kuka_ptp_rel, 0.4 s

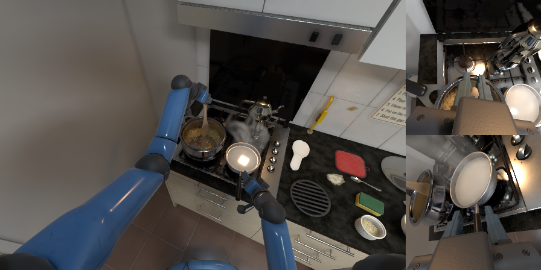R joints -1 -25 125 6 -45 37, 463 -197 200, 82 8 -57, -32 -76 -56, 42. L joints -13 48 64 19 -73 -26, 786 -21 366, 53 -45 -72, -64 -77 0, 14. Torso joints 839. Base. Head 0 50. Camera 108 0 911, 64 0 -77, 0 -100 0

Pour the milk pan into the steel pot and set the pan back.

L: PTP_REL {A1 4.75, A2 -2.99, A3 5.77, A4 2.76, A5 -4.14, A6 -3.18}
L: GRIP(0.2)
